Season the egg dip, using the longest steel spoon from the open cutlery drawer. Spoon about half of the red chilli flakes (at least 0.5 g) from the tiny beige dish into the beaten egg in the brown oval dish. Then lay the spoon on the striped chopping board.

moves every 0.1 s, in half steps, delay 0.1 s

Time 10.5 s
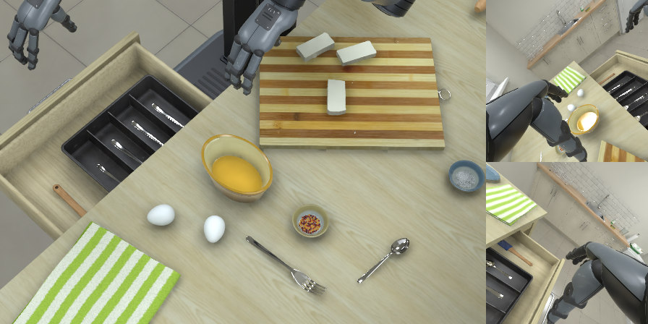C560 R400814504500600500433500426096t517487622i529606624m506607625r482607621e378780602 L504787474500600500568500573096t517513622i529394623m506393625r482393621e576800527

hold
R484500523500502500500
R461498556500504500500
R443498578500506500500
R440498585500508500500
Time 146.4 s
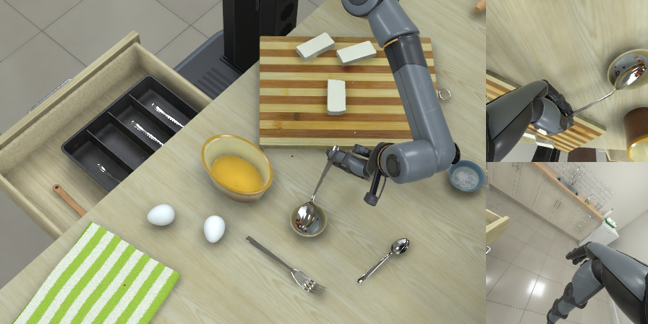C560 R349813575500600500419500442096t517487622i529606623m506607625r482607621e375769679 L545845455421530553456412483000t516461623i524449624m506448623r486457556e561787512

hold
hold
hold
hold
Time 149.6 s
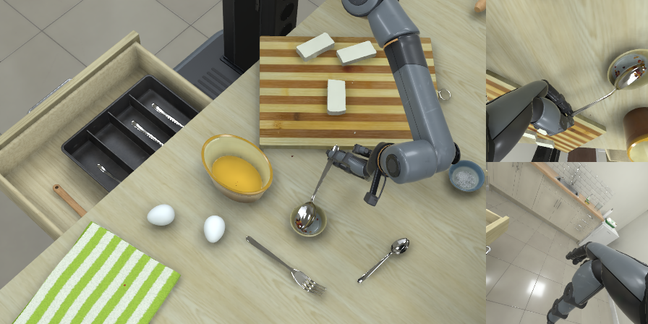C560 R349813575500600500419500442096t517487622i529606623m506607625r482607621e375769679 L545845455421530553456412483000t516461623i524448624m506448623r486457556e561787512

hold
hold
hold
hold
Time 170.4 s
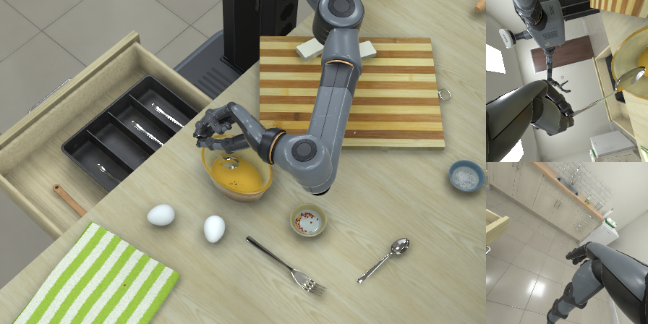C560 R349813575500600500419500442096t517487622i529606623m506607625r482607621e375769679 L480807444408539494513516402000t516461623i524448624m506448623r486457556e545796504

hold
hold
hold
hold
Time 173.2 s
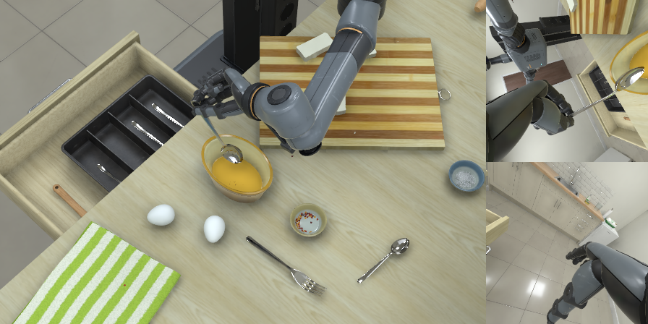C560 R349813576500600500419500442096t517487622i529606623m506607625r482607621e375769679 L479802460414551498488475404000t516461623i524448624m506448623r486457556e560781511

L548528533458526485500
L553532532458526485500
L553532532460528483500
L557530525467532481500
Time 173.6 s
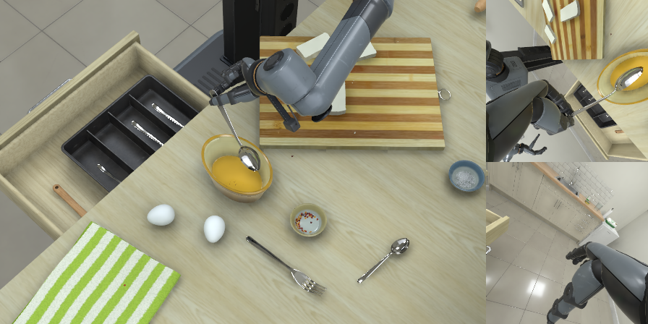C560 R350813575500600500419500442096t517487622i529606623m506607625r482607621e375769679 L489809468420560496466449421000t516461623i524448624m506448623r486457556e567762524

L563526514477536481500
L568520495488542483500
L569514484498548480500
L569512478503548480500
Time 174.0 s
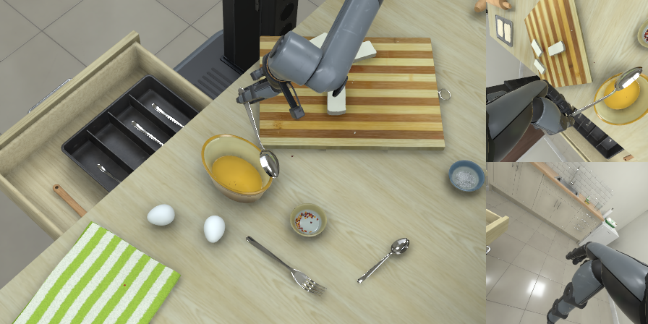C560 R349813576500600500419500442096t517487622i529606623m506607625r482607621e375769679 L503814470429569509439445443000t516461623i524448624m506448623r486457556e567759525

L562510480504544483500
L543506488503530487500
L522502495502516491500
L514502498499510494500
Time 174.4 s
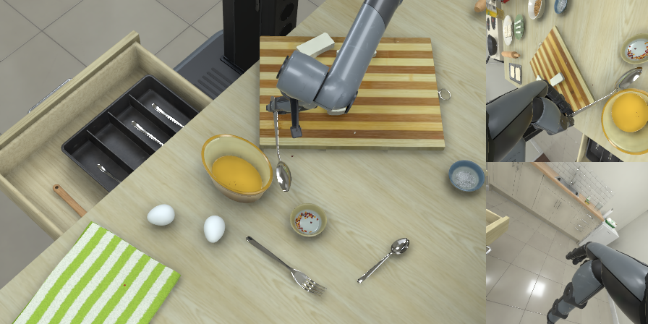C560 R349813575500600500419500442096t517487622i529606623m506607625r482607621e375769679 L516816467442576529420453462000t516461623i524448624m506448623r486457556e566768520

L512502497499510494500
L514502496499510494500e495496496
L512502494501510496500e494492498
L514500496500510497500e494490498
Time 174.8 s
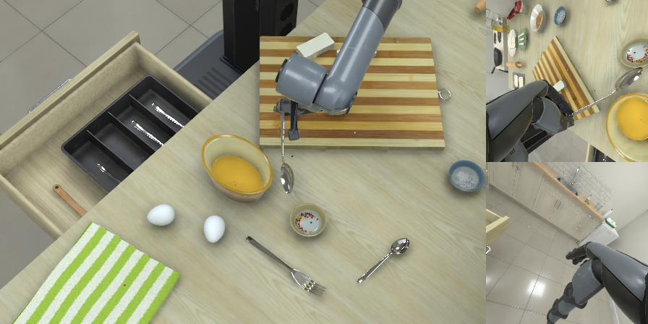C560 R349813575500600500419500442096t517487622i529606623m506607625r482607621e375769679 L519817466447578533416456469000t516461623i524448624m506448623r486457556e565768519

L512502497498510496500e496490499
L514500498499510494500e494488501
L515502497501510496500e491488498
L515502494501510496500e491488498
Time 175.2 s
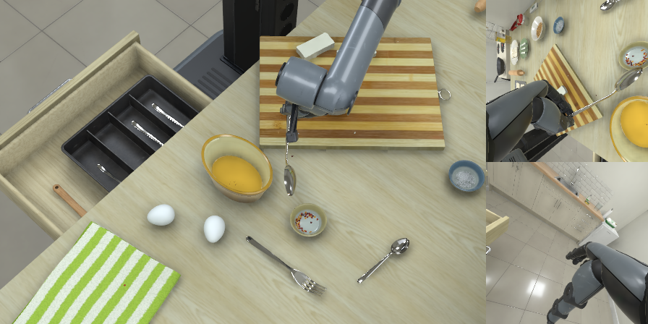C560 R349813575500600500419500442096t517487622i529606623m506607625r482607621e375769679 L522817465452580537412459475000t516461623i524448624m506448623r486457556e564766519

L515502494501512496500e491488498
L514502496499512494500e494492498
L515502497499510494500e496492499
L515502497501510496500e494490501
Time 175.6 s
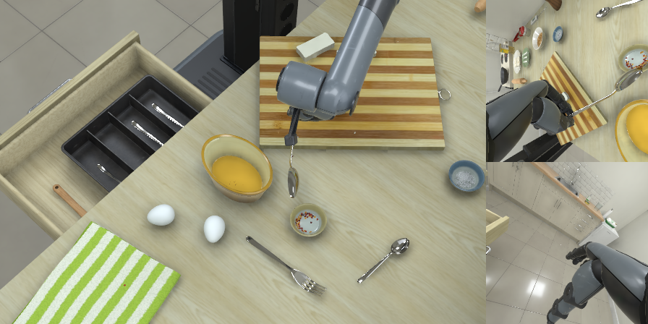C560 R349813575500600500419500442096t517487622i529606623m506607625r482607621e375769679 L525818464458581541409462483000t516461623i524448624m506448623r486457556e563764519

L514502496501512496500e494492498
L515502494499512494500e496496499
L519504492501514493500t503479491i499514493m500507497e492494497
L529506480502528488500
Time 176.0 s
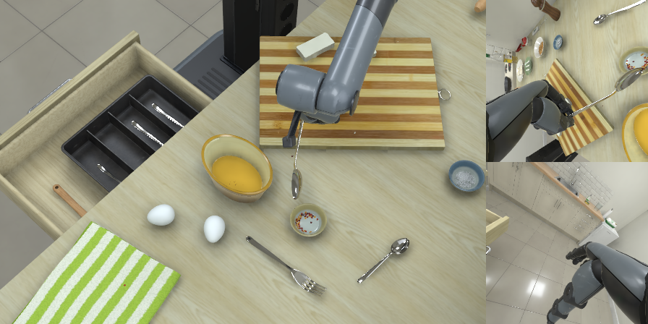C560 R349813575500600500419500442096t517487622i529606623m506607625r482607621e375770679 L529819463465582545407465491000t516461623i524448624m506448623r486457556e562762518

L540512466502540481500
L542516457500546477500
L541518456500546477500
L538518461502544478500
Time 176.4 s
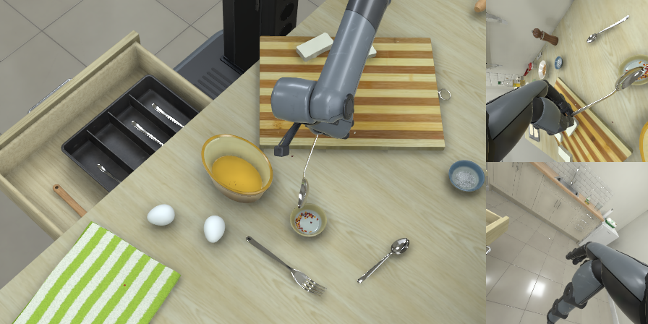C560 R349813575500600500419500442096t517487622i529606623m506607625r482607621e375769679 L538822456491584553404478519000t516460623i524448624m506448624r486457556e555761514

L535518466502542478500
L525518472499536482500
L515518478501526486500
L506512489501514493500
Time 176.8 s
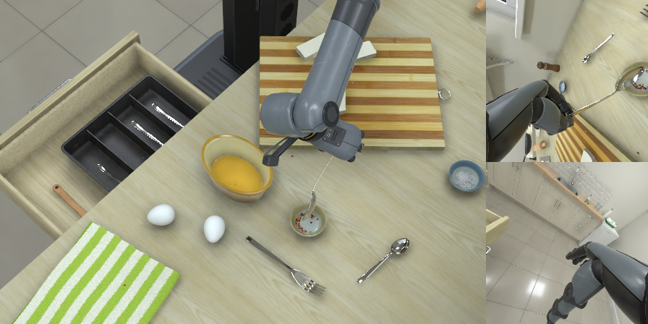C560 R349813575500600500419500442096t517487622i529606623m506607625r482607621e375769679 L546826449518583553411490545000t516461623i524448624m506447624r486457556e552761512

hold
L500498500497502500500
L502498501
hold
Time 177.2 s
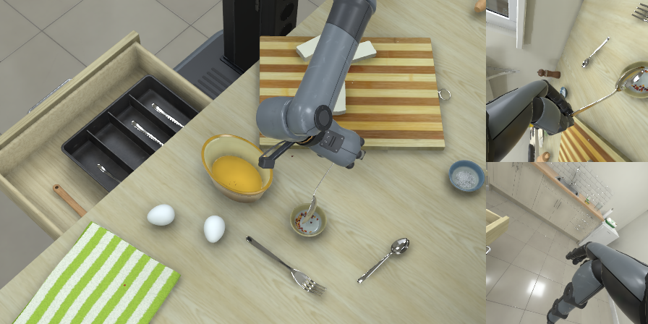C560 R349813575500600500419500442096t517487622i529606623m506607625r482607621e375770679 L546827448522582552413492549000t516461623i524448624m506447624r486457556e553761512

hold
hold
hold
hold
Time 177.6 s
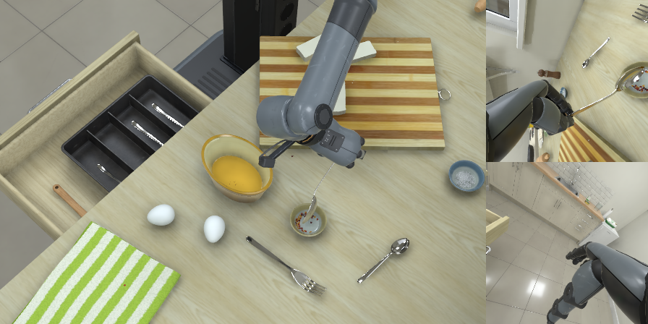C560 R349813575500600500419500442096t517487622i529606623m506607625r482607621e375769679 L546827448522582552413492549000t516461623i524448624m506447624r486457556e553761512

hold
L500512503500496500500
L502522504500492500500
L502526504500490500500
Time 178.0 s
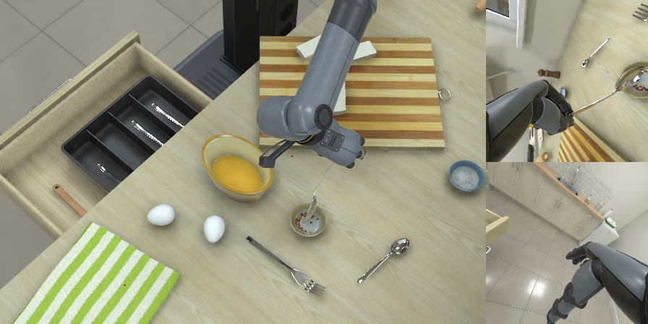C560 R349813576500600500419500442096t517487622i529606623m506607625r482607621e375769679 L546828448521582553412492547000t516461623i524448624m506447624r486457556e552762511

L502528504500492500500
L500526503500496500500
L500524500500500500500
L505514494500512500500
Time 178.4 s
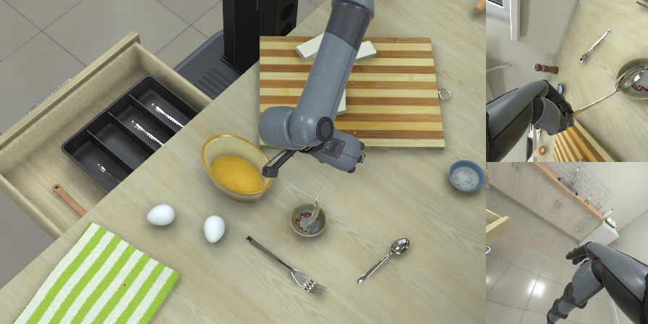C560 R349813575500600500419500442096t517487622i529606623m506607625r482607621e375769679 L546834449519582554410492543000t516461623i524448624m506447624r486457556e550763510

L512504489500524497500
L513498487500528497500
L512498484500528497500
L511498483500530497500
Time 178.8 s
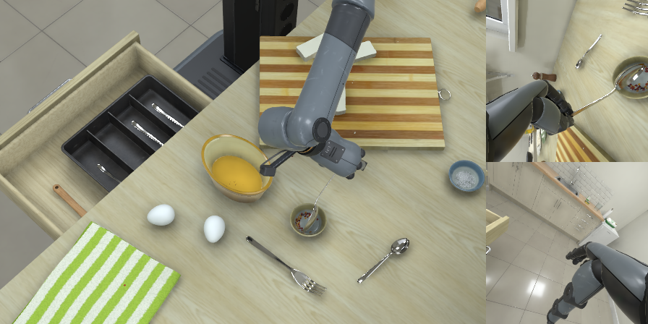C560 R349813575500600500419500442096t517487622i529606623m506607625r482607621e375769679 L549836446529581550418494557000t516460623i524448624m506447624r486457556e553763512

L511500483500530497500
L511500483498530499500
L512498482498530499500i499514494m500508495
L512498482498528499500
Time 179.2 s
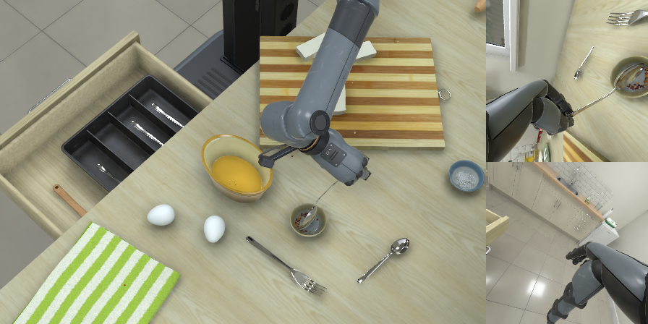C560 R349813575500600500419500442096t517487622i529606623m506607625r482607621e375769679 L552835442541581542433495574000t516460623i524448624m506447624r486457556e557763514

L512498482498528499500
L512500489501530498500
L511502496503526500500
L506498499511510499500
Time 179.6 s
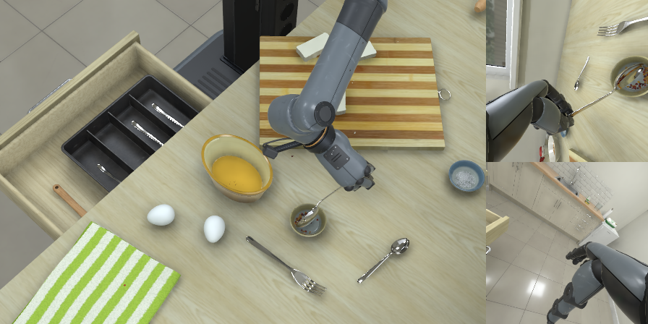C560 R349813575500600500419500442096t517487622i529606623m506607625r482607621e375769679 L555835438550581532451495587000t516460623i524448624m506447623r486457556e562764518

L498490499520494498500
L492486494525486497500
L489484494527482496500
L490486500522480497500
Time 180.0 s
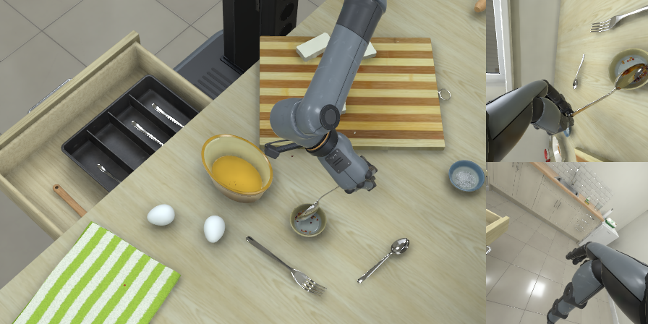C560 R349813575500600500419500442096t517487622i529606623m506607625r482607621e375769679 L554833438549574546447483583000t516460623i524448624m506447623r486457556e553763511

L492490504516480500500
L498494503507488501500
L499498502503496500500
hold
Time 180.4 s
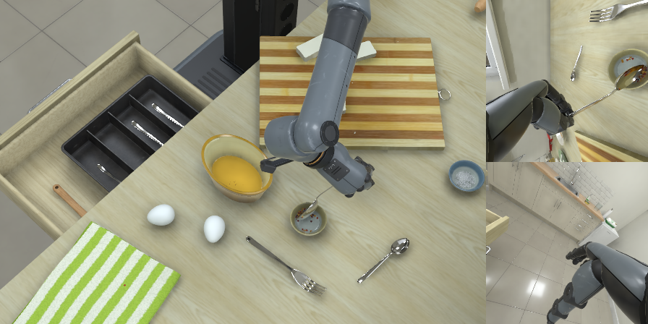C560 R349813575500600500419500442096t517487622i529606623m506607625r482607621e375769679 L553831439544569558438476575000t516460623i524448624m506447623r486457556e547764508

L500500500
hold
hold
hold
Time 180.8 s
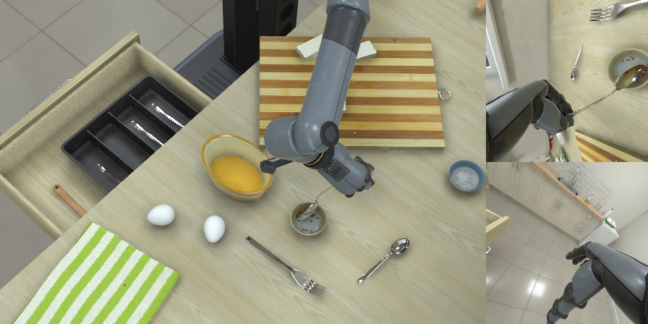C560 R349813575500600500419500442096t517487622i529606623m506607625r482607621e375769679 L553831439544568559438476574000t516460623i524448624m506447623r486457556e547764508

hold
hold
hold
hold
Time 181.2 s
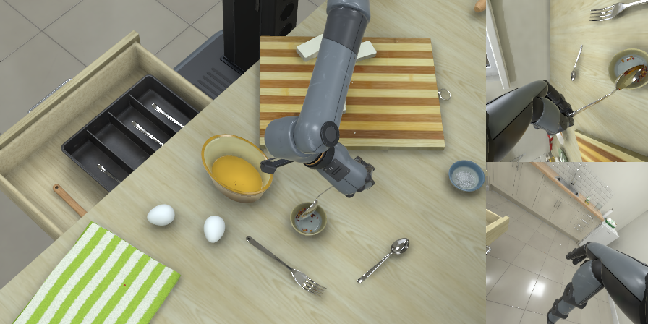C560 R349813575500600500419500442096t517487622i529606623m506607625r482607621e375770679 L553831439544568559438476574000t516460623i524448624m506447623r486457556e547764508

hold
hold
L497500510505488504500
L495500519507474508500
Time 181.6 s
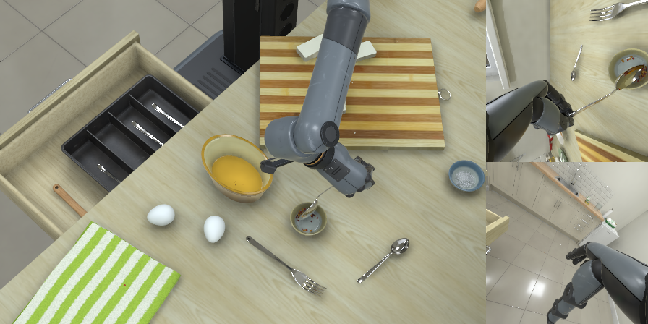C560 R349813575500600500419500442096t517487622i529606623m506607625r482607621e375769679 L553831439543568559437475574000t516460623i524448624m506447623r486457556e547764508

L492500519507470508500
L490500515507470508500
L492504517504472511500
L497510520499474514500
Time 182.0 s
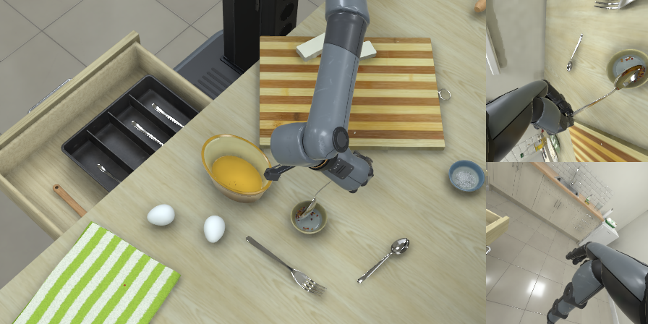C560 R349813575500600500419500442096t517487622i529606623m506607625r482607621e375769679 L550831443524567570424468557000t516460623i524448624m506448623r486457556e544766506

L500514523493474518500
L501516524492474519500
L498518522492474519500
L495518522492474517500
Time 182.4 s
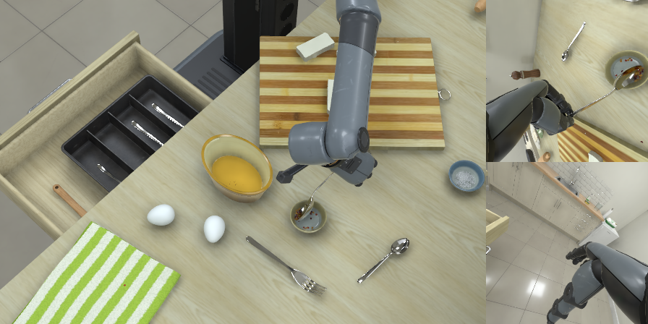C560 R349813575500600500419500442096t517487622i529606623m506607625r482607621e375769679 L549835448501572570419459543000t516460623i524448624m506448623r486457556e551767509

L492516519496474517500
L495512516501474518500
L494510513502474520500
L494510513505474519500
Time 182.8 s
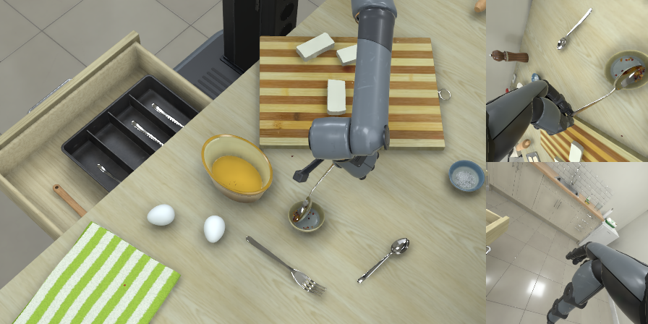C560 R349813575500600500419500442096t517487622i529606623m506607625r482607621e375769679 L547838452478571566418449527000t516460623i524448624m506448623r486457556e556768512

L493510515504474521500
L493510515502476520500
L492510514502476520500
L489510514502474520500
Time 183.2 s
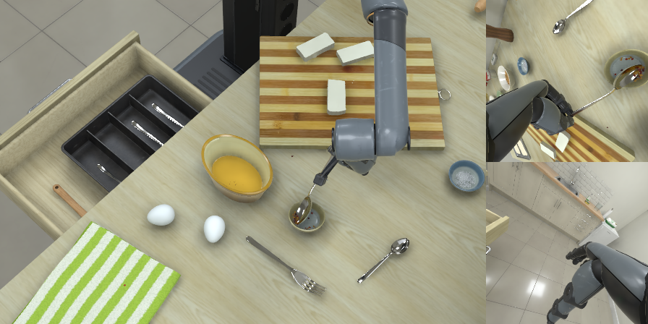C560 R349813575500600500419500442096t517487622i529606623m506607625r482607621e375769679 L544840455455565562423437510000t516460623i524448624m506448623r486457556e560769514

L490512513504476521500
L493512509505478522500
L494510508504478524500
L493508509501478524500
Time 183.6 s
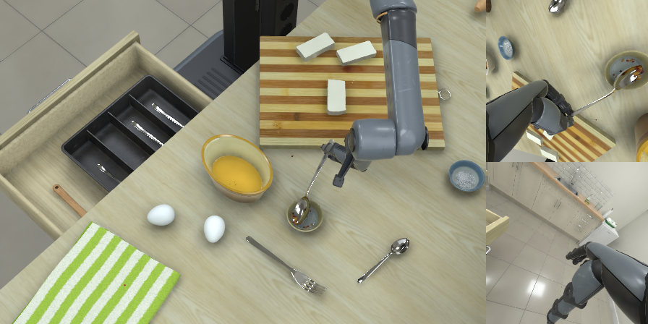C560 R349813575500600500419500442096t517487622i529606623m506607625r482607621e375769679 L541842457435554554434425494000t516460623i524448624m506448623r486457556e563770516

L494506511497480526500i499515493m500507497
L494506513494482526500
L493504515494482526500
L489500514494482526500
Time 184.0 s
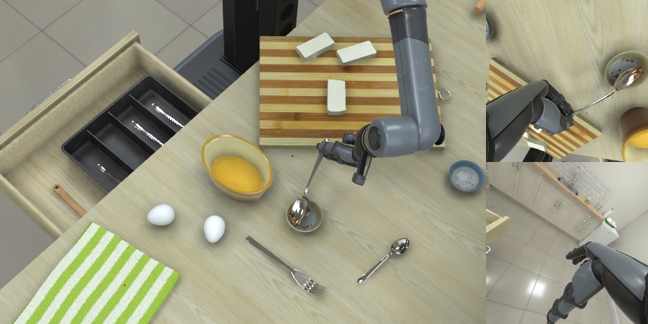C560 R349813575500600500419500442096t517487622i529606623m506607625r482607621e375770679 L539843459419540542451414487000t516460623i524448624m506448623r486457556e568769521

L487500513496480525500
L486500512496480525500
L484500513496480525500
L486498512496482525500
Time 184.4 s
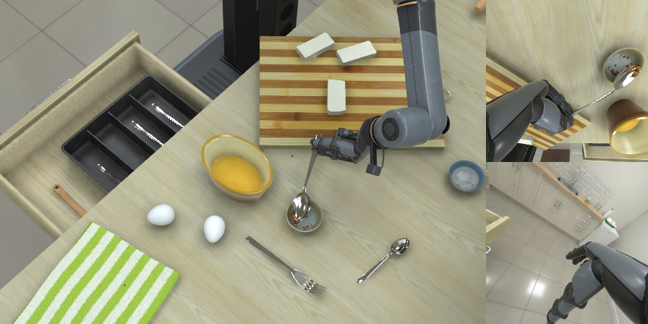C560 R349813575500600500419500442096t517487622i529606623m506607625r482607621e375770679 L536843461407525528470406484000t516460623i524448624m506448623r486457556e572768527

L492498507498488516500
hold
hold
hold
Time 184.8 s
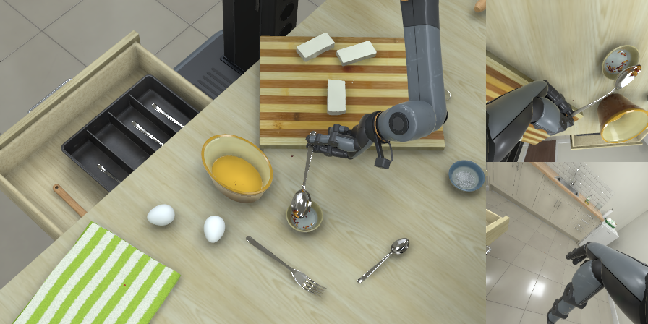C560 R349813575500600500419500442096t517487622i529606623m506607625r482607621e375769679 L534842462403516520480403483000t516460623i524448624m506448623r486457556e574767528

hold
hold
hold
hold
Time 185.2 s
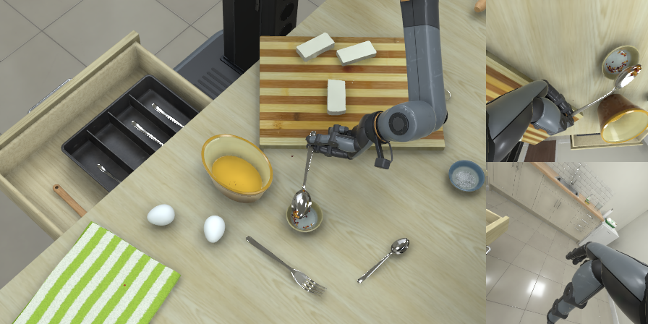C560 R349813575500600500419500442096t517487622i529606623m506607625r482607621e375769679 L534842462403516521480403483000t516460623i524448624m506448623r486457556e573767528

L489492504495492506500
L475484508490484515500
L467478512485478522500
L462474516484472523500
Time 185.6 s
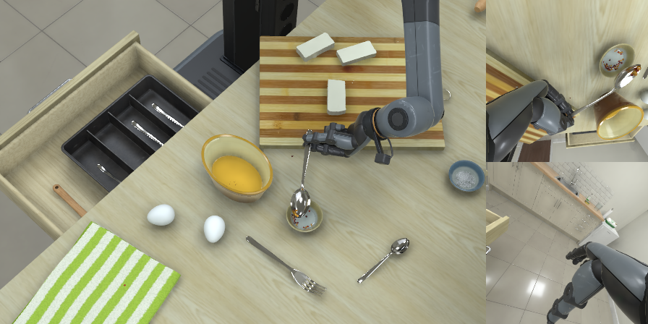C560 R349813575500600500419500442096t517487622i529606623m506607625r482607621e375770679 L531840463401510512489402486000t516460623i524448624m506448623r486457556e577765535

L448472520485470519500
L434468525487470513500
L425466530492472507500
L423468533494472501500
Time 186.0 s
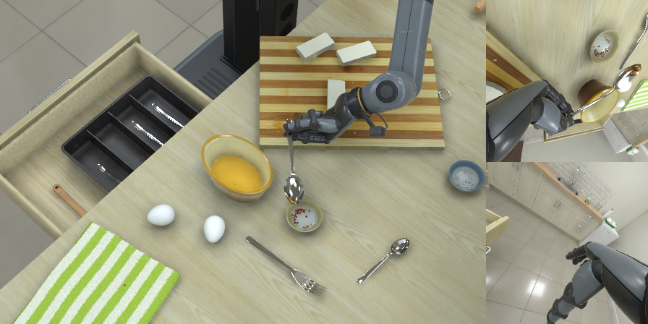C560 R349813575500600500419500442096t517487622i529606623m506607625r482607621e375770679 L518833467401498490503400496000t516460623i524448624m506448624r486457556e583763550

L420472533497474498500
L418476532501474496500
L415486530508472493500
L414496528513470493500
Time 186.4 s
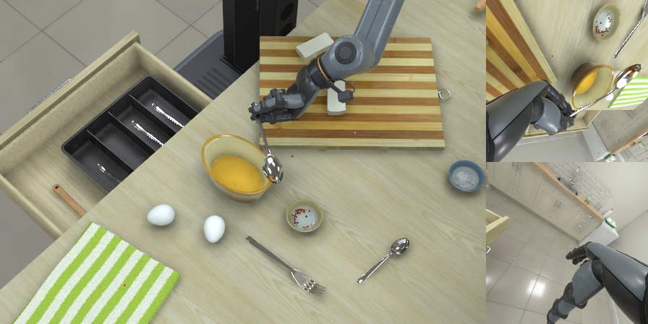C560 R349813576500600500419500442096t517487622i529606623m506607625r482607621e375770679 L500827474405500470501400496000t516460623i524448624m506448624r486457556e583759557

L414500528513472493500
L415498527513472493500
L426496523515474494500
L438494517517478495500
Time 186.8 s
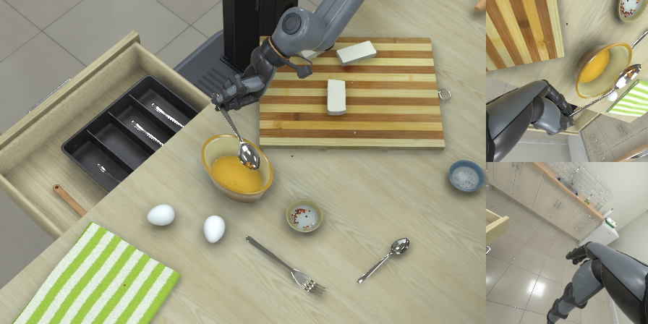C560 R349813575500600500419500442096t517487622i529606623m506607625r482607621e375769679 L482828479414510450497401485000t516460623i524448624m506448624r486457556e577750549

L448488510521484499500
L467476497533492503500e465470480
L491464480542498508500e482486491
L502460471548500510500
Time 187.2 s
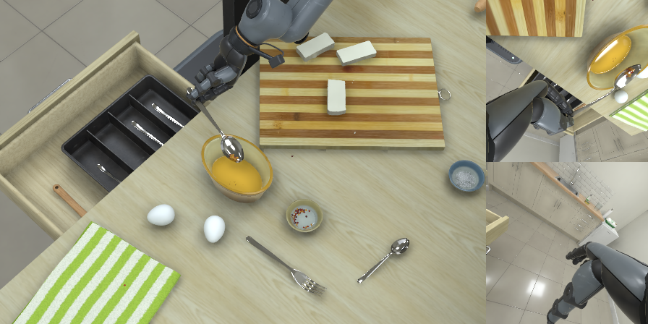C560 R349813576500600500419500442096t517487622i529606623m506607625r482607621e375769679 L473825480419522445499406465000t516460623i524448624m506448624r486457556e569743544

L504460470548500513500
L502462471547502512500
L502462471547502512500
L503464467547500512500
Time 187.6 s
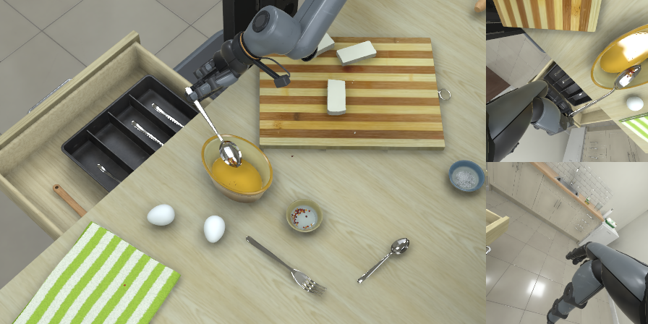C560 R349813575500600500419500442096t517487622i529606623m506607625r482607621e375769679 L474817474417533456506426433000t516460623i524448624m506448624r486457556e567745538

L506468461547500512500
L509478451547500512500
L510486442548500510500
L513490439548500510500
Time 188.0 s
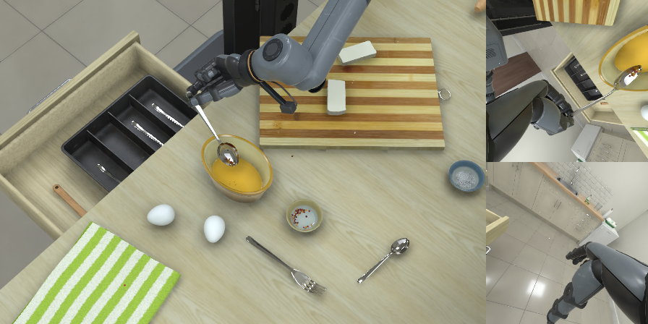C560 R349813576500600500419500442096t517487622i529606623m506607625r482607621e375769679 L475811465414540469511455411000t516460623i524448624m506448624r486457556e567761525

L514492437547498512500
L513492439547498512500
L510492442548500510500
L508492442548500510500
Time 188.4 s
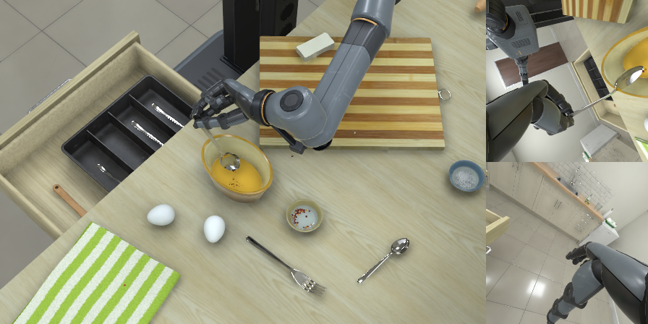C560 R350813575500600500419500442096t517487622i529606623m506607625r482607621e375769679 L479808452410541484513492401000t516460623i524448624m506448624r486457556e559788510

L506492448541500510500
L501494470522500505500
hold
hold
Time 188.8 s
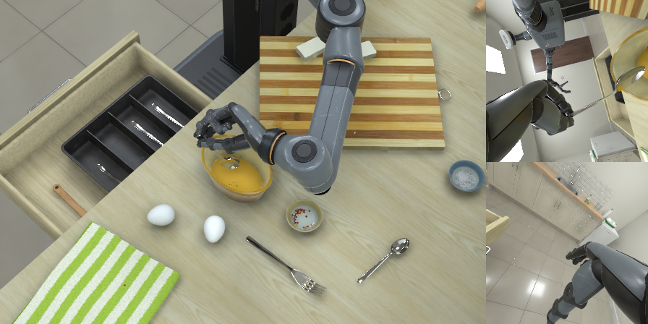C560 R349813575500600500419500442096t517487622i529606623m506607625r482607621e375769679 L480808443408540495512516402000t516461623i524448624m506447624r486457556e545795504

L500496503
L500498500
hold
Le497508500
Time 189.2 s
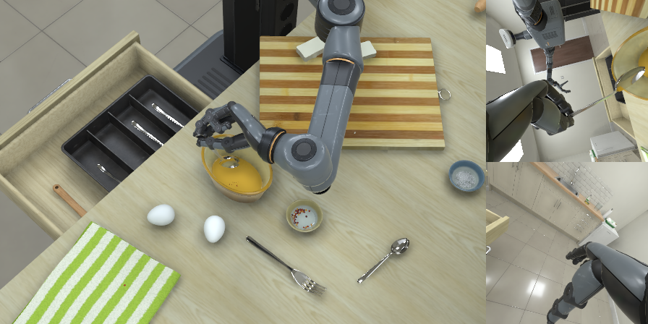C560 R349813575500600500419500442096t517487622i529606623m506607625r482607621e375769679 L480807444408540494513516402000t516461623i524448624m506447624r486457556e546794504

Le493518499
Le490522500
Le490520500
L500500500502500501500e488520498
